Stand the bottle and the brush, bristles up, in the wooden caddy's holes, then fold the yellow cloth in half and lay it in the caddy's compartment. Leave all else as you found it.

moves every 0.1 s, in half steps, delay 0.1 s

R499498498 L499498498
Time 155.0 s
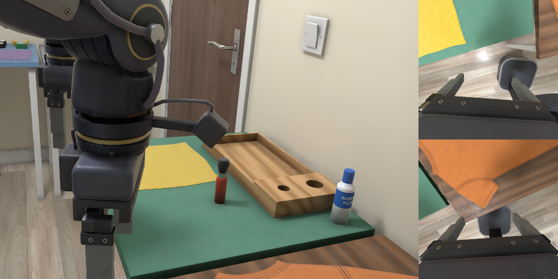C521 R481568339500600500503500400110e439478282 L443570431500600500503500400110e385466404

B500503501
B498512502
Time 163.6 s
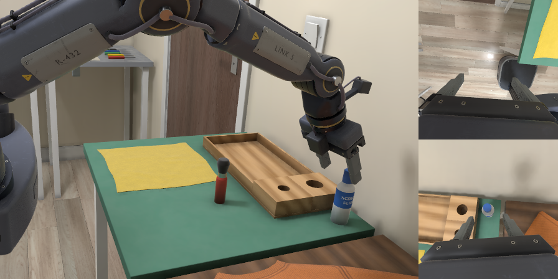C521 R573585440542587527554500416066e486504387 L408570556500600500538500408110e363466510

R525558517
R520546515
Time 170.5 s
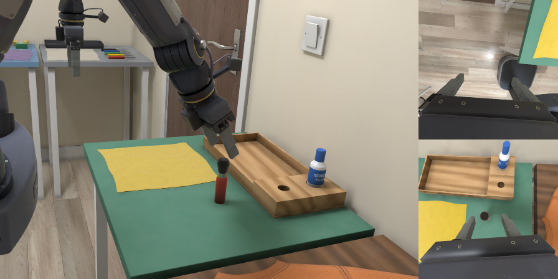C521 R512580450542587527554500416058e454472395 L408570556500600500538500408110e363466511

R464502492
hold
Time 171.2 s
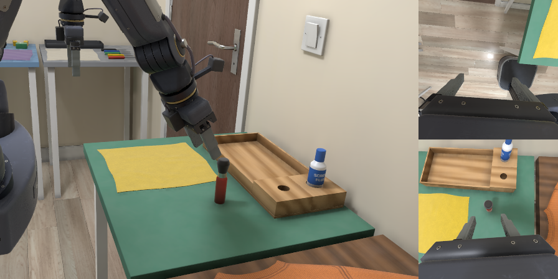C521 R506580449542587527554500416057e448469397 L408570556500600500538500408110e363466511

R530560517
R538578524499500497500
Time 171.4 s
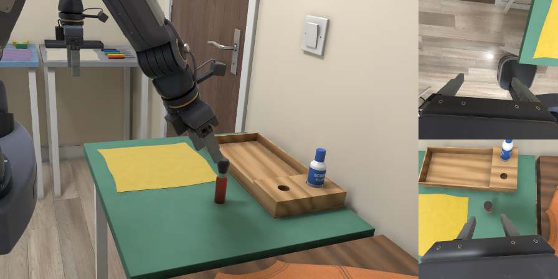C521 R507582450542587527554500416057e450470399 L408570555500600500538500408110e363466511

R538574522
R531562519
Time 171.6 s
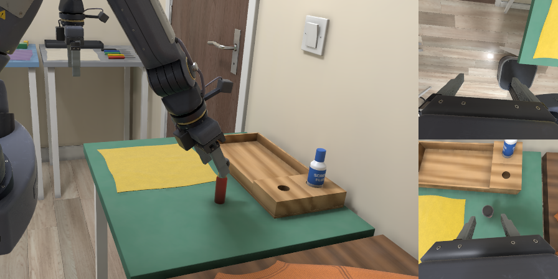C521 R512593453542587526554499416057e454474410 L408570556500600500538500408110e363466511

R523546512
R511524505
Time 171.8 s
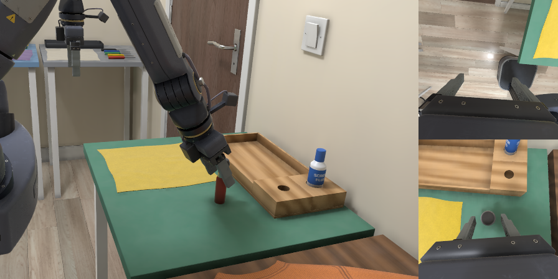C521 R516599455542587526554499416057e457479419 L408570556500600500538500408110e363466511

hold
hold
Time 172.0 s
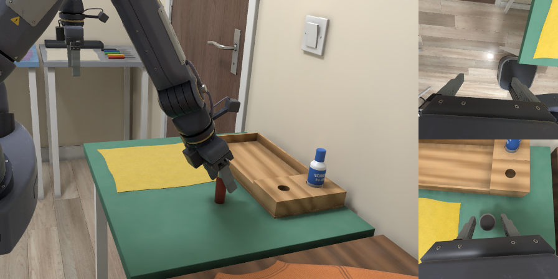C521 R517601455543587526554499416057e458482422 L408570556500600500538500408110e363465510

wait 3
R501500498
hold
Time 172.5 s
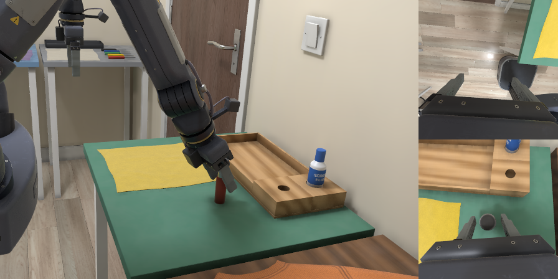C521 R517601455543586527554499416057e458482422 L408570556500600500538500408110e363466511

R499498497
hold
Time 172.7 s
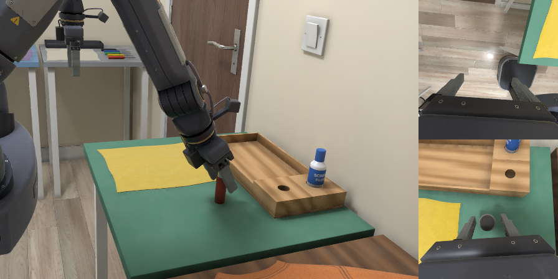C521 R517601455543586527554499416057e458482422 L408570556500600500538500408110e363466511

hold
R499500497500500500460
R499500497500500500460
R499500497500500500460
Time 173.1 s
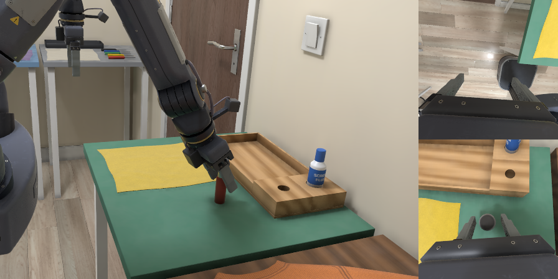C521 R517601455543586527554499416057e458482422 L408570556500600500538500408110e363466511

hold
R498498499500500500460
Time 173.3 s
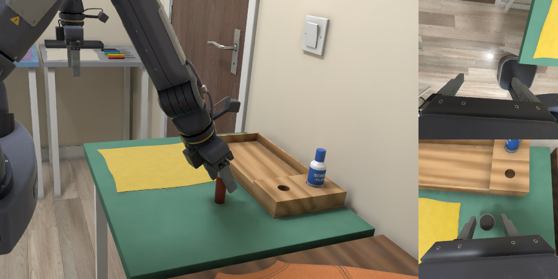C521 R517601455543586526554499416049e458482422 L408570556500600500538500408110e363466511

R498498499500500500466
hold
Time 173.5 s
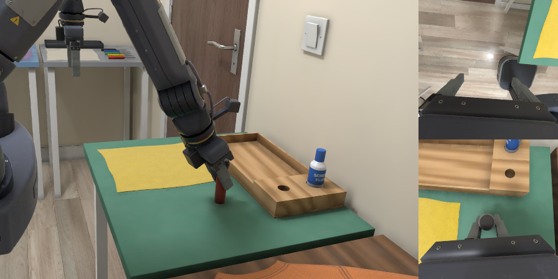C521 R517601455543587526554499416023e458482422 L408570556500600500538500408110e363466511

hold
hold
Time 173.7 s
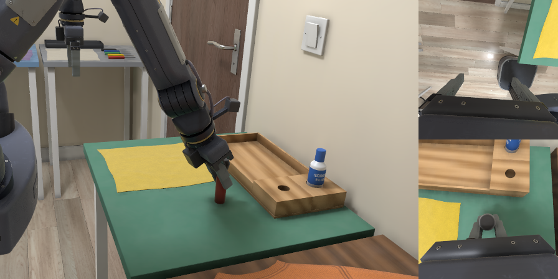C521 R517601455543587526554499416023e458482422 L408570556500600500538500408110e363466511

hold
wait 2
R507470499
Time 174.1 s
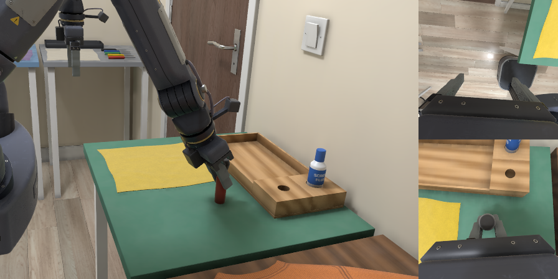C521 R517601455543587526554499416022e458482422 L408570556500600500538500408110e363466511

R518438499
R537418500
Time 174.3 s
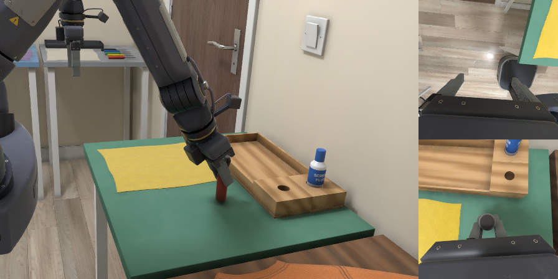C521 R518598456543587526554499416022e459481419 L408570556500600500538500408110e363466511

R555420499502500501500
R579440502
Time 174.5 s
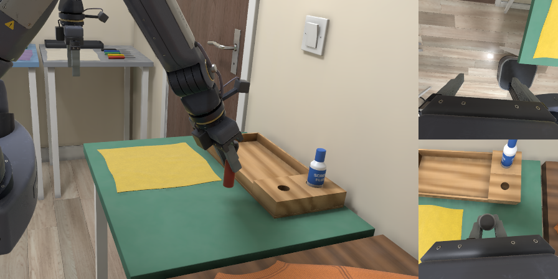C521 R522589456543587526554499416022e461478407 L408570556500600500538500408110e363466511

R595466505
R603488508
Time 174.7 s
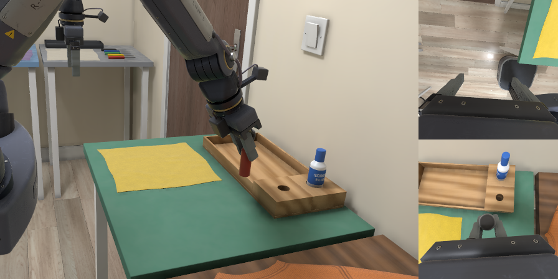C521 R531584456542587527554500416022e466480397 L408570555500600500538500408110e363466511

R597500505
R575514503
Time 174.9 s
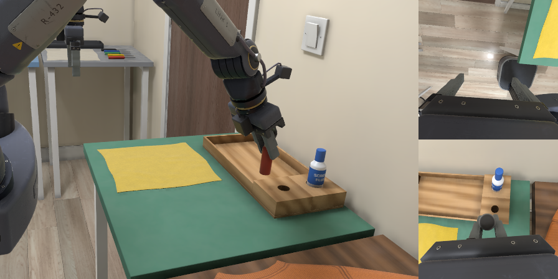C521 R542583457542587527554500416022e472485395 L408570556500600500538500408110e363466511

R547522502
R522516500
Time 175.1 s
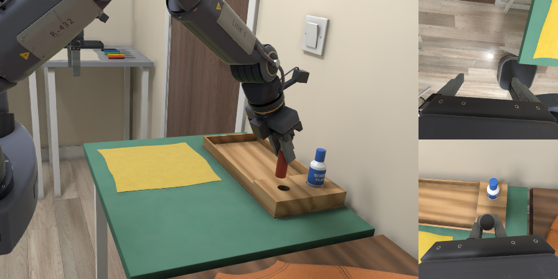C521 R549585457542587527554500416022e477491395 L408570556500600500538500408110e363465511

hold
hold
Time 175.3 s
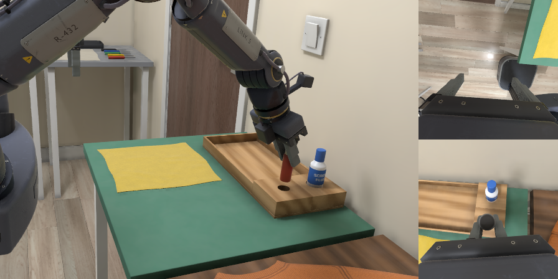C521 R551587457542587527554500416022e479493395 L408570556500600500538500408110e363465510

hold
R497514501
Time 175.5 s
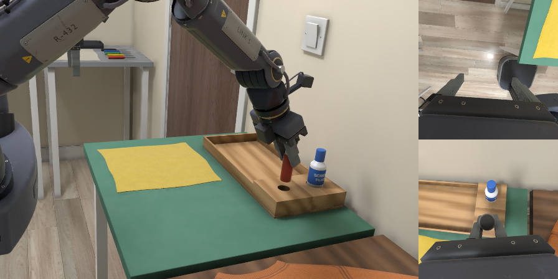C521 R551587457542586527554500416022e479493395 L408570556500600500538500408110e363465510

R497526501
R497530501
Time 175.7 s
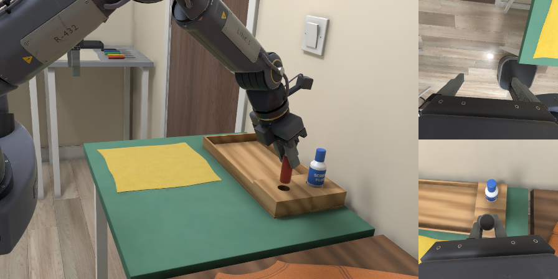C521 R551589458542587527554500416022e479494396 L408570556500600500538500408110e363465510

R498526499
R498526499
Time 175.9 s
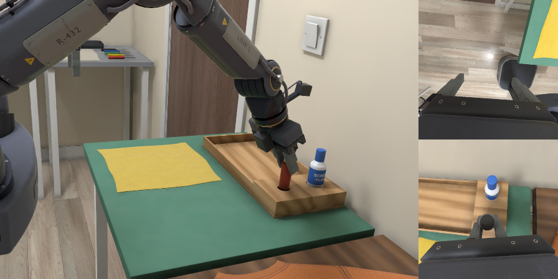C521 R551592458542587527554500416022e480495397 L408570556500600500538500408110e363465510

R498528499e512518503
R498530499
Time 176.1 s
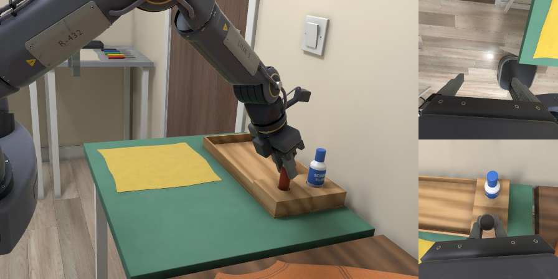C521 R551595458542587527554500416022e481496398 L408570556500600500538500408110e363465510

R499532497
R499520497
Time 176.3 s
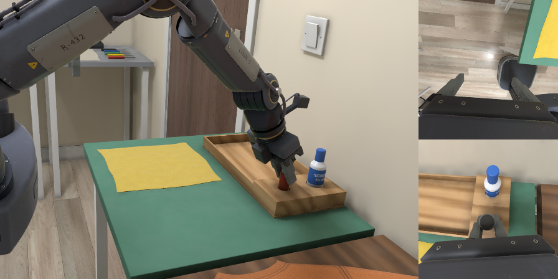C521 R551598458542587527554500416022e482498398 L408570556500600500538500408110e363466510

hold
R498500499
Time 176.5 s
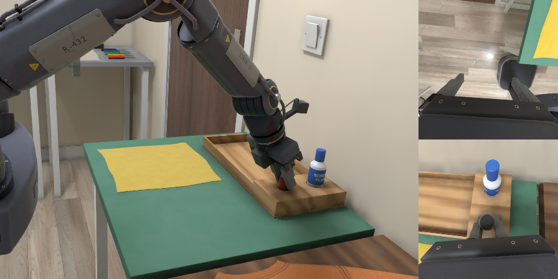C521 R551600458542586527554500416022e483500399 L408570556500600500538500408110e363466510

hold
R498500499502500501525
hold
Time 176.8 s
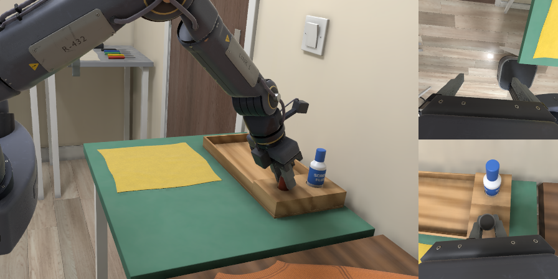C521 R551600458542586527554500416022e483500399 L408570556500600500538500408110e363465510

hold
hold
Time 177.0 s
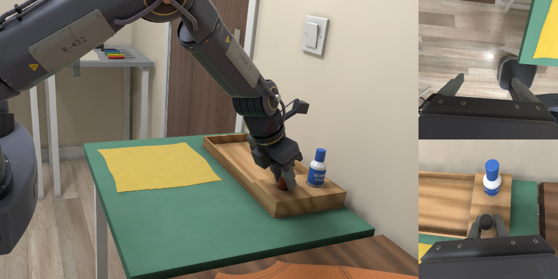C521 R551600458542586527554501416035e483500399 L408570556500600500538500408110e363466510

hold
hold
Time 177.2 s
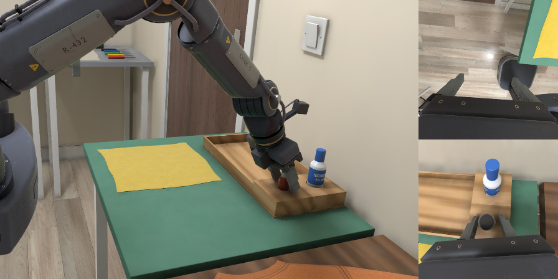C521 R551600458542586528554501416047e483500399 L408570556500600500538500408110e363466510

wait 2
R485470489 L513506488500512500495
R471442482 L531514476500524500487
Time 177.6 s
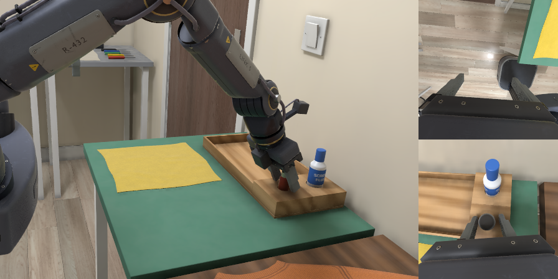C521 R551600458542586527554501416047e483500399 L408570555500600500538500407110e363466510

R460418475 L549522464500538500500
R454416475 L561526458500544500480
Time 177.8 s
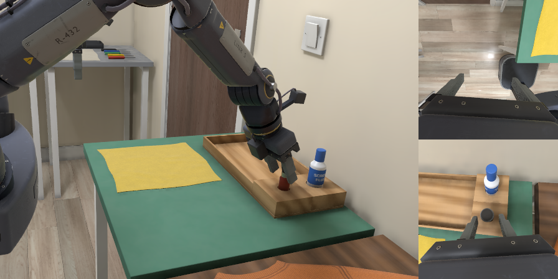C521 R548594456542586528554501416047e480495396 L411572553500600500530500405110e364466512

R445424482495492502500 L566526456500548500500
R437446496490480503500 L564526455501546498492
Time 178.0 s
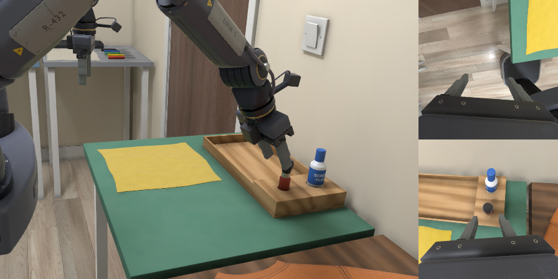C521 R542584453542586528554500416047e474488392 L419575548499600500511500401090e367467515

R429476514485466505500 L564526455501548498500
R426506528482454508497 L561526456500548500492
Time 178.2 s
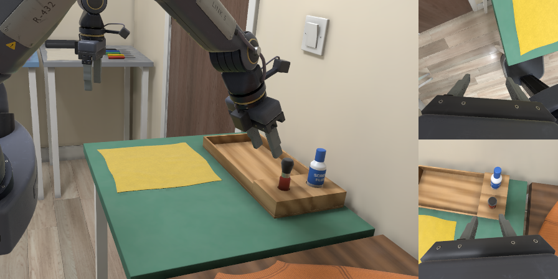C521 R536579453539588527561497421047e470484389 L426578544500600500493500400082e371468518

R425524536479446509500 L563526457500546500500
R421530539477444508500 L561528456500546500492
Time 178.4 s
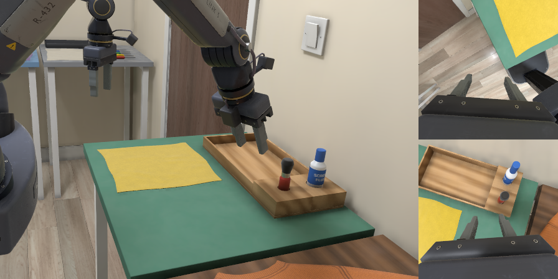C521 R528580456532591527574494433047e470483388 L433581539499600500476500403074e376469521

R421528539478444506500 L564528455499548497500
R424526538480446507500 L564526455499548497493
